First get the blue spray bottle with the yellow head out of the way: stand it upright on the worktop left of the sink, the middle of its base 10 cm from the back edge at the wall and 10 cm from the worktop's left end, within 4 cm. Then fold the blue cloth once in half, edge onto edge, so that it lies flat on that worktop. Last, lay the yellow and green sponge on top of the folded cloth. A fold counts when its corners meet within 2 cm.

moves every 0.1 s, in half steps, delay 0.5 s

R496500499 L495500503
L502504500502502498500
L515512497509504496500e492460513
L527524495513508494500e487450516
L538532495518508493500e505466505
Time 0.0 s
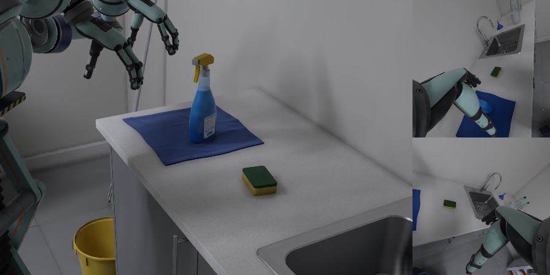C528 R456617540500600500596500473096t515488623i521606624m504606625r487607622e415557467 L469625614500600501404500526096t515512623i521394624m504394625r487393622e424631678

L542536493518508491500e524488490
R498498502 L548542493523508488500e533498484
L557556490529512485500e548528468
L557568490531512483500
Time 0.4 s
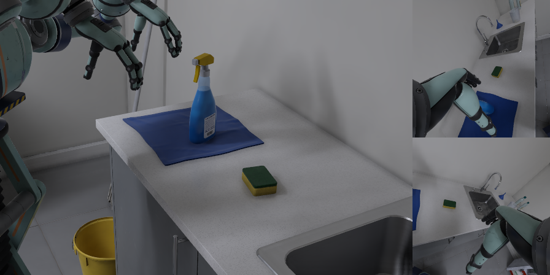C528 R456617540500600500596500473096t515488623i521606624m504606625r487607622e415557466 L473627612502600506404500529096t515512623i521394624m504394625r487393622e422627680

L552578491534512482500
L542582493536512482500
L531580496536512482500
L522576500534510482500
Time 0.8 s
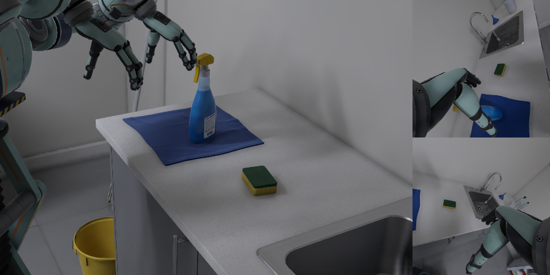C528 R456617540500600500596500473096t515488623i521606624m504606625r487607622e415557467 L485636610510597523407502536096t515512623i521394624m504394625r487393622e426625678

L514574503534510482500
L507572507534510480500
L500566512534512480500e493548484
L493556517532512481500
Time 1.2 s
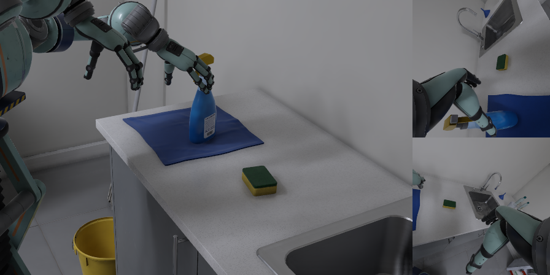C528 R456617540500600500596500473096t515488623i521606624m504606625r487607622e415557467 L496653610524586545410502544096t515512623i521394624m504394625r487393622e431634673

L486548520532512481500
L481536525532512479500
L475526526532512479500
L475516524528510481500
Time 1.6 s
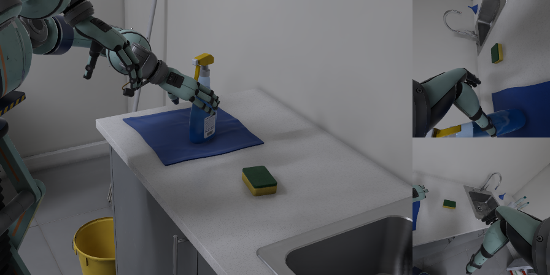C528 R456617540500600500596500473096t515488623i521606624m504606625r487607622e415557467 L499667612539568562414502551096t515512623i521394624m504394625r487393622e429641672

L478510520521508486500
L485504516514506490500
L493500507
hold
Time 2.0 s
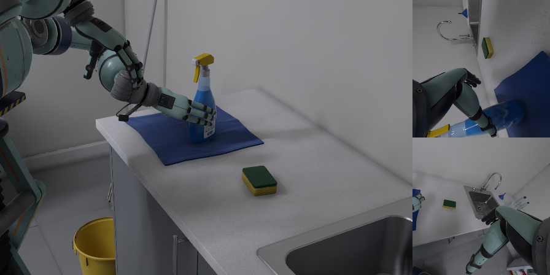C528 R456617540500600500596500473096t515488623i521606624m504606625r487607622e415557467 L496675616553546571419501559096t515512623i521394624m504394625r487393622e423642675

hold
hold
hold
L495498503
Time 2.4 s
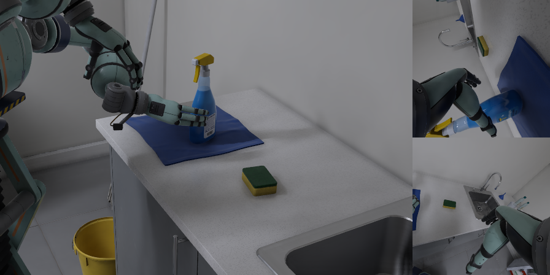C528 R456617540500600500596500473096t515488623i521606624m504606625r487607622e415557466 L494676619559534573422500563096t515512623i521394624m504394625r487393622e420640677

L495498505
L495498503
hold
hold
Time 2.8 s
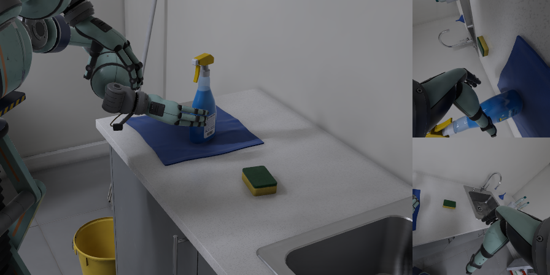C528 R456617540500600500596500473096t515488623i521606624m504606625r487607622e415557467 L494676619559534573422500563096t515512623i521394624m504394625r487393622e420641677

L504502511
L512504523
L522506537
L531506544
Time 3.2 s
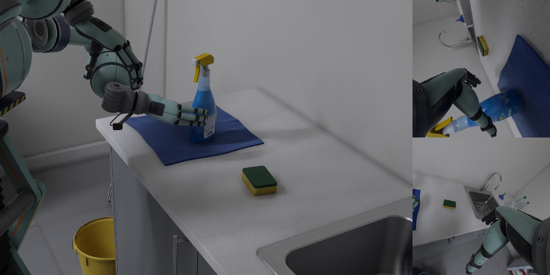C528 R456617540500600500596500473096t515488623i521606624m504606625r487607622e415557467 L494676619559534573422500563096t515512623i521394624m504394625r487393622e420640677

L532508548
L530508548
L525508539
L517506528
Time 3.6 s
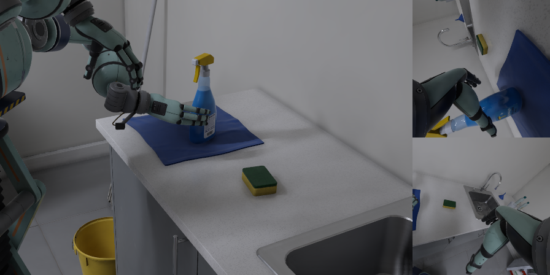C528 R456617540500600500596500473096t515488623i521606624m504606625r487607622e415557467 L497677623559534573422500563096t515512623i521394624m504394625r487393622e419636679

L507502516
hold
hold
hold
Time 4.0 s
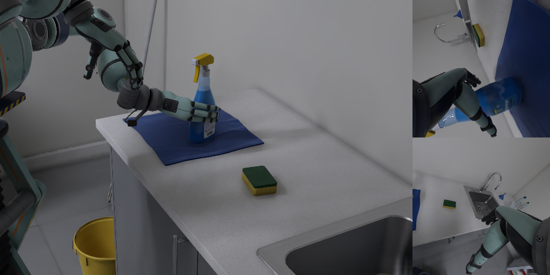C528 R456617540500600500596500473096t515488623i521606624m504606625r487607622e415557467 L504679633559534573422500563096t515512623i521394624m504394625r487393622e418629681

Lt500497501i500503501m500503500r500504500
Lt500496501i500505501m500505500r500505500
Lt500495501m500505500r500505500
Lt500496501i500505500m500505500r500505500
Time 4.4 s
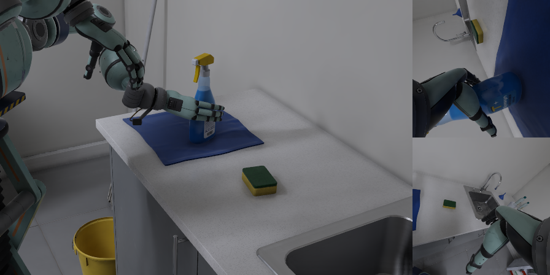C528 R456617540500600500596500473096t515488623i521606624m504606625r487607622e415557467 L505679634559534573422500563096t515512623i521394624m504394625r487393622e418628681

Lt500494500i500505500m500505500r500505500
Li500505500m500505500r500505500
Lt500496500i500505500m500505500r500505500
Lt500496500i500505500m500505500r500505500
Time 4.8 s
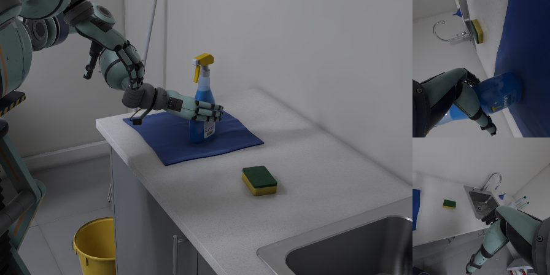C528 R456617540500600500596500473096t515488623i521606624m504606625r487607622e415557467 L505679634559534573422500563094t515508624i521399625m504398625r488398622e418628681

Lt500495500i500505500m500505500r500505500
Li500505500m500505500r500505500
Lt500496500i500505500m500505500r500505500
Lt500496500i500505500m500505500r500505500
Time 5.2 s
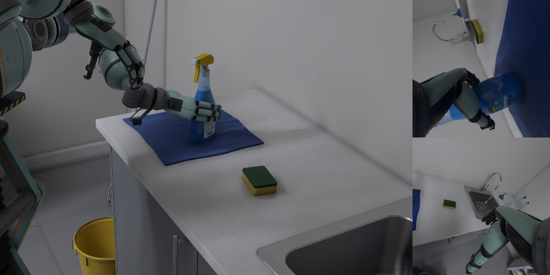C528 R456617540500600500596500473096t515488623i521606624m504606625r487607622e415557467 L505679634559534573422500563082t515502624i521406625m504404625r488404622e418628681

Lt500496500i500505500m500505500r500505500
Lt500496500i500505500m500505500r500505500
Lt500496500i500505500m500505500r500505500
Lt500496500i500505500m500505500r500505500
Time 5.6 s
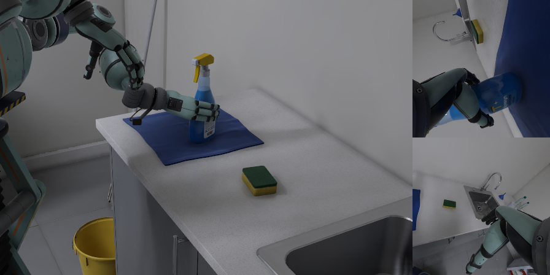C528 R456617540500600500596500473096t515488623i521606624m504606625r487607622e415557467 L505679634559534573422500563071t515497624i521412625m504410625r488411622e418628681

Lt500496500i500505500m500505500r500505500
Lt500496500i500505500m500505500r500505500
Lt500496500i501500500m500505500r500505500
Lt500496500i500499500m500505500r500505500
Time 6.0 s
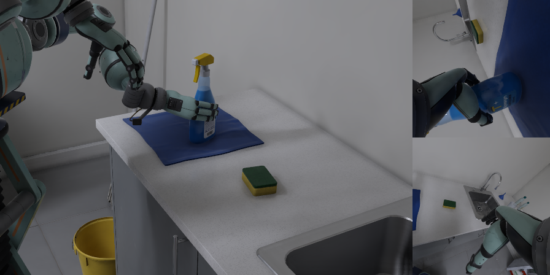C528 R456617540500600500596500473096t515488623i521606624m504606625r487607622e415557467 L505679634559534573422500563060t515492624i521418625m504417625r488417622e418628681

Lt499500500m500505500r500505500
Lt500493499i500505499m500502499
Lt501476496i500514498m500506498
Lt503460489i499522495m500510497
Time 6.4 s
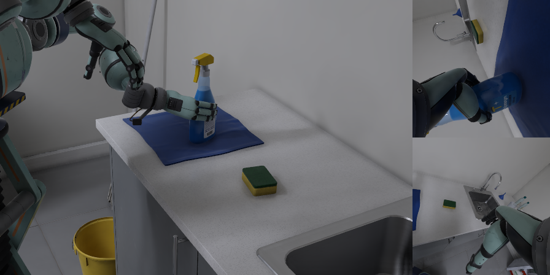C528 R456617540500600500596500473096t515488623i521606624m504606625r487607622e415557467 L505679634559534573422500563051t515488625i521422625m504423625r488423622e418629681

Lt504456486i499524494m500512496r500507498
Lt505456485i499526493m500515496
hold
hold
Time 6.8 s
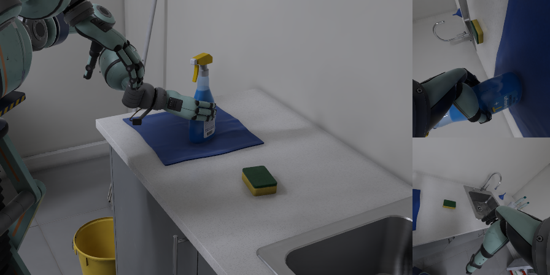C528 R456617540500600500596500473096t515488623i521606624m504606625r487607622e415557467 L505679634559534573422500563047t515486624i521423625m504425625r488427622e418628681

hold
hold
hold
hold
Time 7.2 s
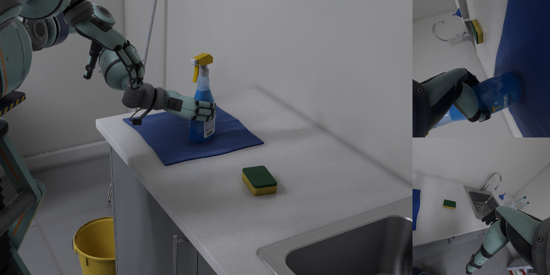C528 R456617540500600500596500473096t515488623i521606624m504606625r487607622e415557467 L505679634559534573422500563045t515485624i521424625m504426625r487428621e418628681

hold
hold
hold
hold
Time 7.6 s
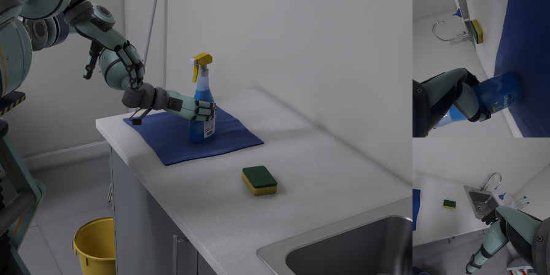C528 R456617540500600500596500473096t515488623i521606624m504606625r487607622e415557467 L505679634559534573422500563045t515485624i521424625m504426625r487428621e418628681

hold
L498498502
L498496502
L498494502
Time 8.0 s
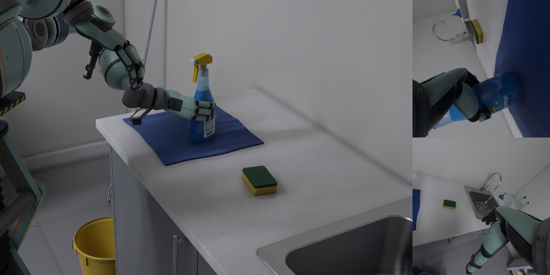C528 R456617540500600500596500473096t515488623i521606624m504606625r487607622e415557467 L505679634559534573422500563045t515485624i521424625m504426625r487428621e418628681

L498492502
L496490501
L496486501
L496480501t500456484m501513496
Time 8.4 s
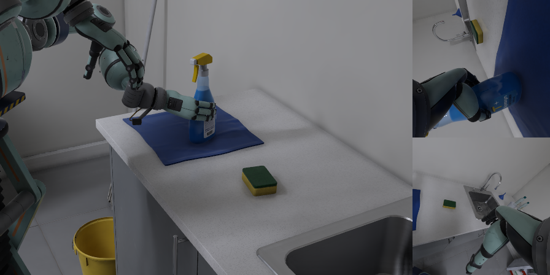C528 R456617540500600500596500473096t515488623i521606624m504606625r487607622e415557467 L505679634559534573422500563045t515485624i521424625m504426625r487428621e418628681

L496472499
L494466499
L494468501
Lt497456484r500504500
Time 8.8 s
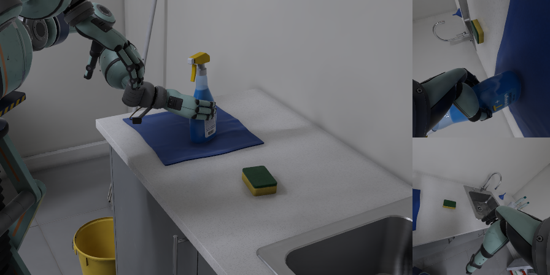C528 R456617540500600500596500473096t515488623i521606624m504606625r487607622e415557467 L505678634559535573422500563045t519485625i521423625m504427625r487430621e418627682

L496492501
hold
Lt498456484r501506499
L499496506
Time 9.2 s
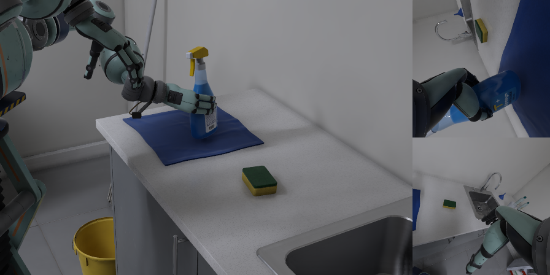C528 R456617540500600500596500473096t515488623i521606624m504606625r487607622e415557467 L505672634559534573422500563045t519485624i521423625m504426625r487430621e417624682

L505492517
L514488535
L523482553
L532482571t497456484
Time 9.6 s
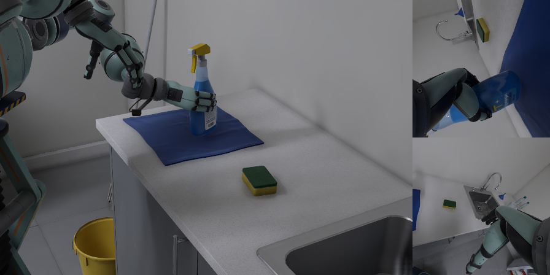C528 R456617540500600500596500473096t515488623i521606624m504606625r487607622e415557467 L505672634559534573422500563045t518485624i521423625m504426625r487429622e417624682

L541484587502502500500
L545490598502504502500
L545494602502504502500
L546496602502504502500
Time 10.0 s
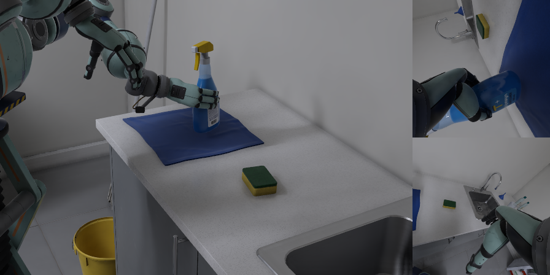C528 R456617540500600500596500473096t515488623i521606624m504606625r487607622e415557467 L509670641559534573422500563045t518485624i521423625m504426625r488429622e416618683

L548496602503504505500
L547496600503504505500
L542496603504504503500
L540500603502504502500
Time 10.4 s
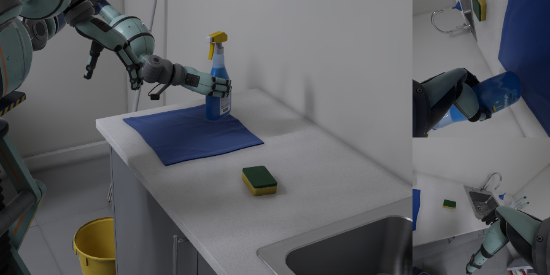C528 R456617540500600500596500473096t515488623i521606624m504606625r487607622e415557467 L519669660560534572424498564045t516485624i521424625m504426625r488429622e413607684

L539502601501504504500
L532504591501504504500
L524510580501502504500
L514520557502502502500
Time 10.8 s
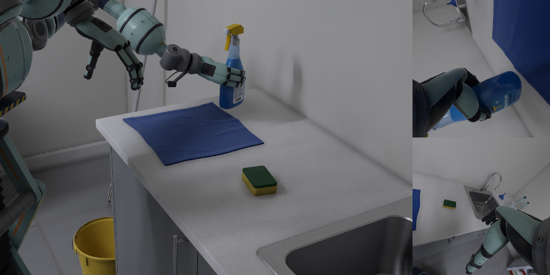C528 R456617540500600500596500473096t515488623i521606624m504606625r487607622e415557466 L531669681561535571426494567045t516485624i521424625m504426625r488429622e413606684

L501532531
L492536511
L486532501500500498500
L484524499
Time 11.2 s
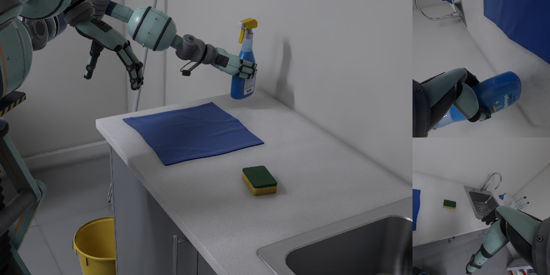C528 R456617540500600500596500473096t515488623i521606624m504606625r487607622e415557466 L541670701561537570427490568045t515485624i521424625m504426625r488429622e416616683

L482520501
L482512499
hold
hold
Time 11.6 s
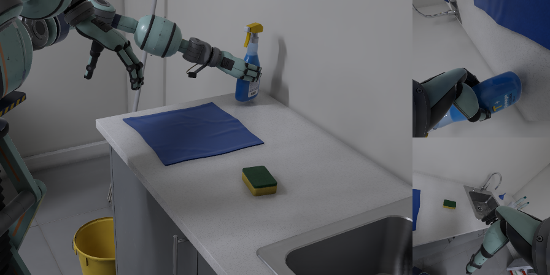C528 R456617540500600500596500473096t515488623i521606624m504606625r487607622e415557466 L544677706562537569428490569045t515485624i521424625m504426625r488429622e419625682

hold
hold
L484506499t498477495i500513498m500507498r500504499
Lt501500500i500500501m500501500r500501500
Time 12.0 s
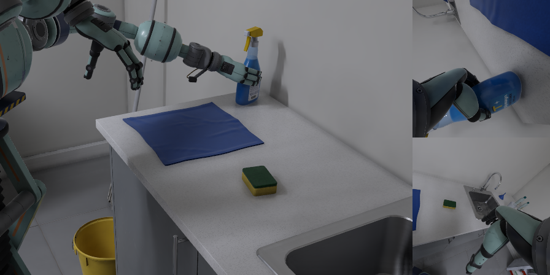C528 R456617540500600500596500473096t515488623i521606624m504606625r487607622e415557467 L544679706562536570428490569045t515485624i521424625m504426625r488429622e419628681

Li500499500m500499500r500499500
Lt500499500
Lt499499500i500499500m500498500r500498500
Lt500499500i500499500r500498500
Lt500503500i500495500m500495500r500495500
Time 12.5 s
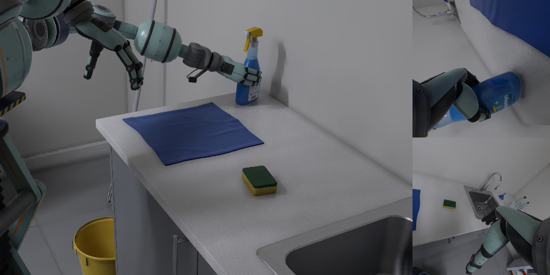C528 R456617540500600500596500473096t515488623i521606624m504606625r487607622e415557467 L544679706562536570428490569046t515486624i521424625m504426625r487429622e419628681

Lt500506499i500492500m500492500r500489500
Lt500508499i500489500m500490500r500487500
Lt500509499i500489500m500489500r500487500
Lt500508500i500489500m500489500r500489499
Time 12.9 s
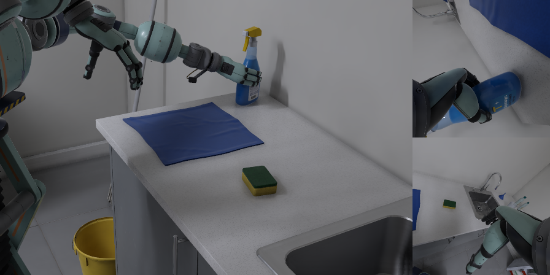C528 R456617540500600500596500473096t515488623i521606624m504606625r487607622e415557467 L544680706562536570428490569051t515488624i521422625m504424625r487427622e419628681

Lt500507501i500489500m500489500r500489499
Li500493500m500493500
Li500498500r500496500
Li500502500
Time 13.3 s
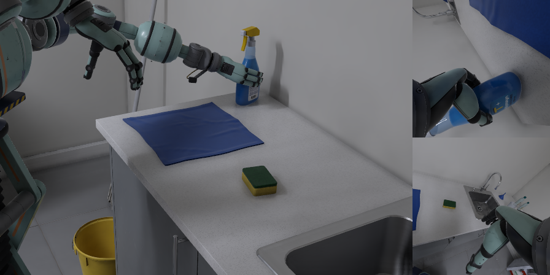C528 R456617540500600500596500473096t515488623i521606624m504606625r487607622e415557467 L544680706562536570428490569067t515495624i521412625m504415625r487415622e419628681

Li500503500
hold
hold
hold
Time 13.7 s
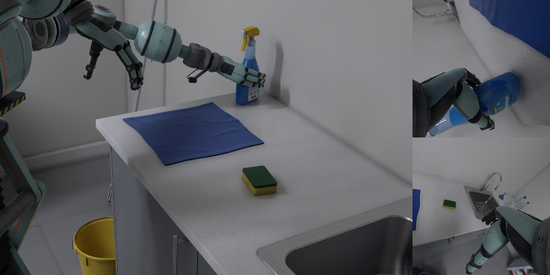C528 R456617540500600500596500473096t515488623i521606624m504606625r487607622e415557467 L544680706562536570428490569088t515504624i521400625m504403625r487402621e419628681

hold
hold
hold
L482502497
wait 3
R499502508500498500500t500503501i500497501m500497500r500497500 L471500491
R501506514500496500500t500506501i500493501m500493500r500493500 L459494478
R505512519500492500500t500510501i500490501m500490500r500490500 L445490470500498500500e486464512
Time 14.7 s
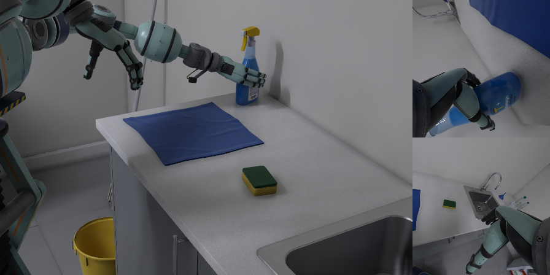C528 R456617540500600500596500473096t515488623i521606624m504606625r487607622e415557467 L544680706562536570428490569086t515504625i521403625m504403625r487402621e419628681

R508514522500490500500t500511500i500490500m500489500r500490500 L437486464502498498500e492438511
R513520531500488500500t500511500i500491500m500489500r500490500 L436480450501498496500e499424506
R515526539500484498500t500510500i500490500m500489500r500489500 L434478437496498497500e500426500
R518532546500480498500t500510500i500490500m500489500r500489500 L447474433488490498500
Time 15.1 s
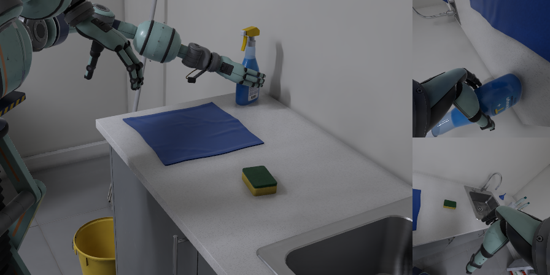C528 R456618541500600500597500474096t515491624i521602625m504603625r488603622e416558468 L542679703562536570428490569086t515504625i521403625m504403625r487402621e417626682

R520534548500478500500t500511500i500489500m500489500r500489500 L469474433478478500500
R523540553502478500500t500511500i500489500m500489500r500489500 L489478437469470502500
R525540553502478500500t500505500i500497500m500499500r500494500 L503480448467466502500
R525538553500478500500t501519497i500490499m500495499r500496500 L510482457467464502500e500658498
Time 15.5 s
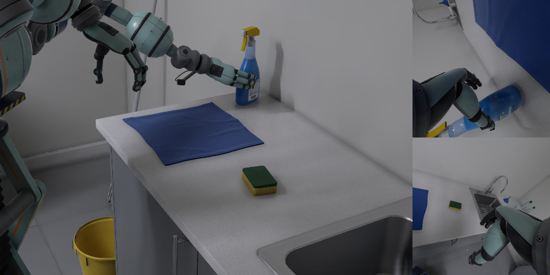C528 R459622547500600499599500483069t515504624i521589626m504589625r488590622e420561472 L532676692562535570427491568086t515504625i521403625m504403625r487402621e416607683

R523536555500478498500t500499500i500498500m500498500 L509484461465466504500e510688479
R521536555500478498500t500500501i500498500m500496500e541572520 L516482446463468501500
R519536552502478498500t499494501r500499500e548598515 L521480443465468500500
R521538551502478500500t500499500e540590517 L525474440467468500500
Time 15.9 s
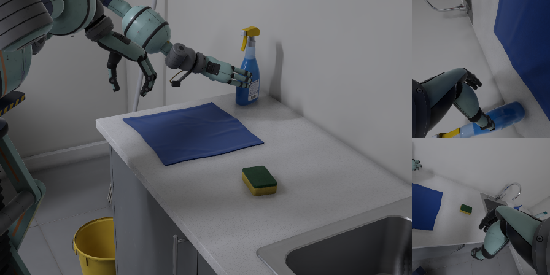C528 R465630558499600499600501499045t515516624i521577626m504577625r488577622e426567478 L531672678547549573415503553086t515504625i521403625m504403625r487402621e417608683

R521538551500478500500e526564525 L525476443467466500500
R519536552500478500500 L520478447467466500500
R519536554502476498500e517554528 L516478448467464500500
R519536554502478498500e518570524 L516480448467464500500
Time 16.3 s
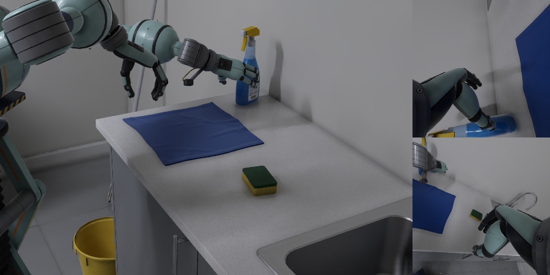C528 R470638569500600499599500515040t515519625i521574625m504574625r488575622e433579484 L534670668528569567405511528086t515504625i521403625m504403625r487402621e420637678

R519536552500478498500e515572527 L518480446467466502500
R520536548500478500500 L518480444467466502500
R517536550502480500500 L519482442467466502500
R512530545502482498500 L516482448469468501500
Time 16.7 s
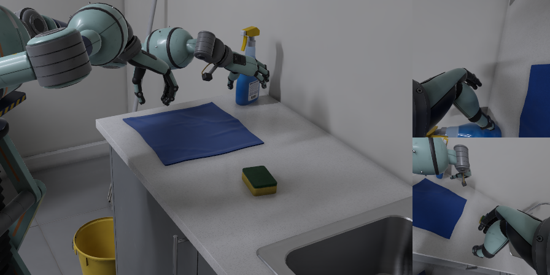C528 R475647580500600499595501532040t515519624i521574625m504574625r488575622e437589491 L539666655512584553401514500086t515504625i521403625m504403625r487402621e434648664

R507524538500484498500e503542527 L515482450469468501500
R506518525500488500500e503546517 L513484460476474500500
R503512517500492500500e502544511 L509488471484482501500
R502506511e501530506 L503494484490490500500
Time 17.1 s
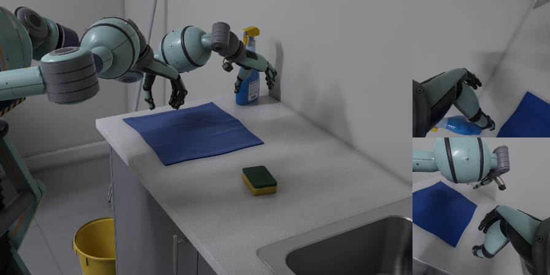C528 R480655591499600499589501546040t515519624i521574625m504574625r488575622e439599499 L543662642499595533404508473086t515504625i521403625m504403625r487402621e448651649

Re500520500
L496498501
hold
hold
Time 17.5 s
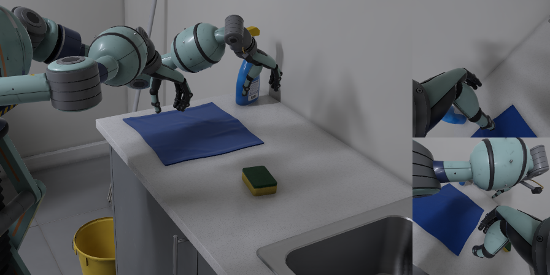C528 R482659597500600499584501555040t515519624i521574625m504574625r488575622e440606504 L547660632494599514411501454086t515504625i521403625m504403625r487402621e455649639

hold
R496498499
R494498499 L497502504
hold
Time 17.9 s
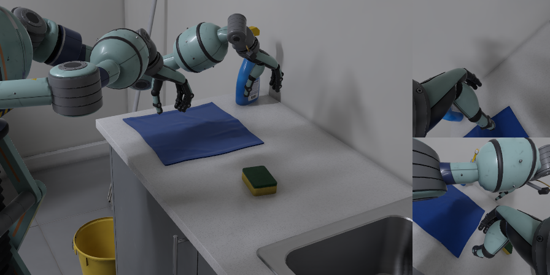C528 R482659597500600499584501555040t515519624i521574625m504574625r488575622e440607504 L547659631494599512412500453086t515504625i521403625m504403625r487402621e456649638

hold
hold
L496500501
R496506501e500518498 L496508501e513498482
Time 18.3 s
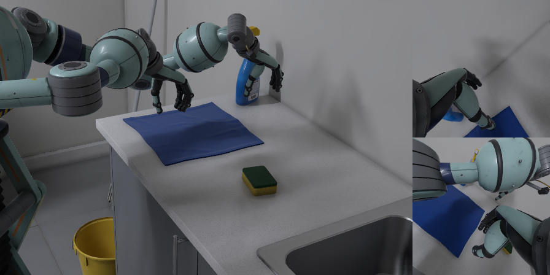C528 R482659597500600499584500555040t515519624i521574625m504574625r488575622e440607504 L547660631494599513412500453086t515504625i521403625m504403625r487402621e456649638

R496520501e500532498 L496520501e513512482
R496536501e500548498 L496536501e514528480
R496550501e501558496 L496548501e512540480
R496550499e501558496 L496550499e512540480
R496544499e501554496 L496544499e514536480
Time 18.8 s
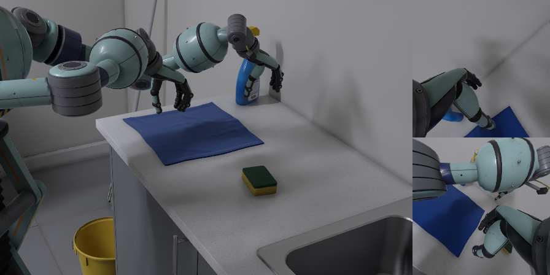C528 R482660597500600499584500555040t515519624i521574625m504574625r488575622e440607504 L547660632494599513412500453086t515504625i521403625m504403625r487402621e456649638

R496542499e500552498 L496540501e513534482
R496542501e500552498 L496540501e513534482
R496540501e500552498 L496540501e513534482
R498536502e500550498 L496538501e514534480
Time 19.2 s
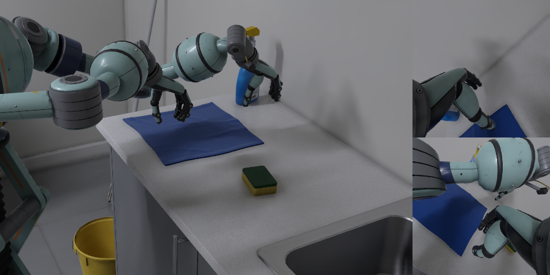C528 R482670597500600499584500555040t515519624i521574625m504574625r488575622e440617504 L547670632493599512412500453086t515504625i521403625m504403625r487402621e455658638

R498538500e501550496 L496538501e514534480
R496538499e501548496 L496538499e513532482
R496538499e501548496 L496538499e513532482
R496534501e500548498 L496534501e513530482
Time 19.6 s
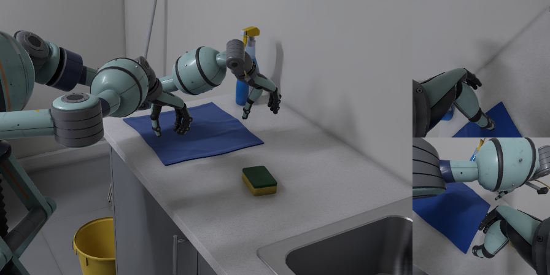C528 R482679597500600499584500555040t515519624i521574625m504574625r488575622e440626504 L547679632494599513412500453086t515504625i521403625m504403625r487402621e455667638

R498524502e500542498 L496524501e516524481
R496510499e500528498 L498510502e515510482
R496502499e500516498
Re500508498
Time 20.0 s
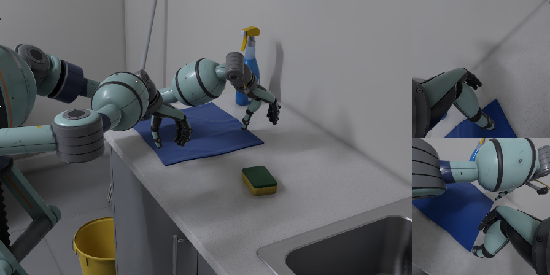C528 R482687597500600499584500555040t515519624i521574625m504574625r488575622e440634504 L547688631494599513412500453086t515504625i521403625m504403625r487402621e455676638

hold
hold
hold
Le509484497
